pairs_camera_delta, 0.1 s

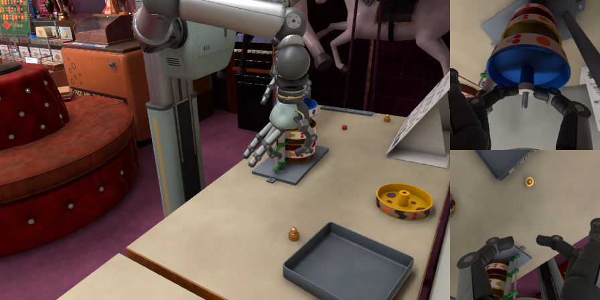R 157 17 895, 4 90 43, -97 15 -21, 34, tips 0 -26 129, 23 102 129, 0 25 130, -23 102 129. L 226 -163 1158, 22 97 -6, 90 -18 39, 20, tips 0 22 129, 23 -103 128, 0 -16 131, -23 -77 145. Base. Camera 1385, -6 -90 -43

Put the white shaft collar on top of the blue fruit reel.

R: position x=+0 y=+0 z=+0 rotation rx=-0.1 ry=+0.0 rz=+0.0 grip=+1 thumb thumb_x=+0 thumb_y=+0 thumb_z=+0 index index_x=+0 index_y=+0 index_z=+0 middle middle_x=+0 middle_y=+0 middle_z=+0 ring ring_x=+0 ring_y=+0 ring_z=+0 | L: position x=+0 y=+0 z=-1 rotation rx=+0.0 ry=+0.0 rz=+0.1 grip=-1 thumb thumb_x=+0 thumb_y=+1 thumb_z=+0 index index_x=+0 index_y=+1 index_z=+1 ring ring_x=+0 ring_y=+0 ring_z=+0 | base forward=+0 left=+0 turn_left=+0.0
